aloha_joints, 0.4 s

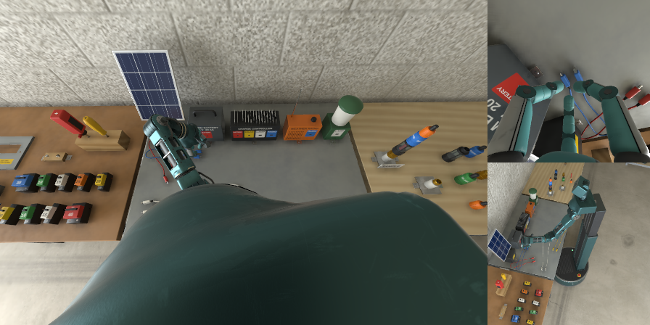R joints -10 28 82 -44 -104 -98, 545 -4 55, 7 -4 -100, -10 99 -4, 19, tips 0 -19 152, 15 9 152, -15 9 152. Torso joints 678. Base. Head -25 64. Camera 86 -26 752, 39 -18 -90, -42 -91 0
[-0.168, 0.483, 1.431, -0.772, -1.816, -1.708, 0.13, 0.000, -0.019, 0.152, 0.015, 0.009, 0.152, -0.015, 0.009, 0.152, 0.678, 0.000, 0.000, 0.000, -0.437, 1.120]

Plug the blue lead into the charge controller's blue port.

[-0.170, 0.498, 1.408, -0.759, -1.861, -1.698, 0.22, 0.000, -0.024, 0.152, 0.021, 0.012, 0.152, -0.021, 0.012, 0.152, 0.678, 0.000, 0.000, 0.000, -0.436, 1.120]
